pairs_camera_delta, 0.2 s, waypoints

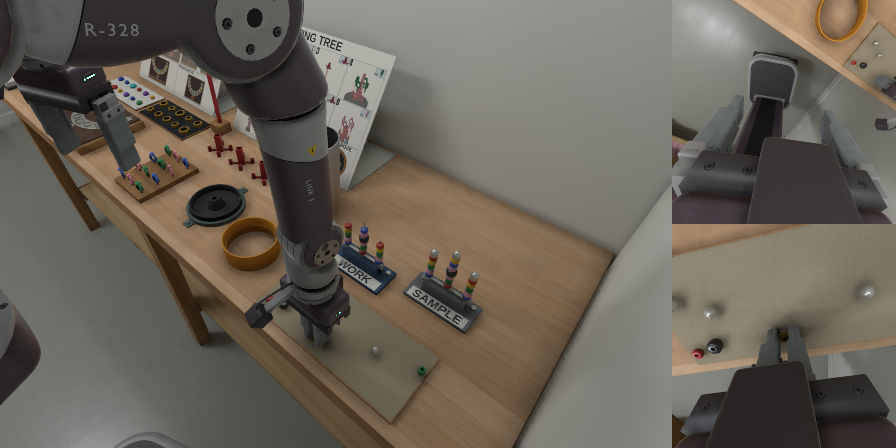R -30 174 640, 1 72 70, 75 46 -48, 13. L -318 -98 532, 1 71 70, 93 26 -27, 94. Base. Camera 592, -1 -71 -70

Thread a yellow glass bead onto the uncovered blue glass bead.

R: position x=+3 y=-35 z=-23 rotation rx=+0.0 ry=-0.4 rz=-0.6 grip=-3 | L: position x=+0 y=+0 z=+1 rotation rx=+0.0 ry=+0.1 rz=-0.1 | base forward=+0 left=+0 turn_left=+0.0
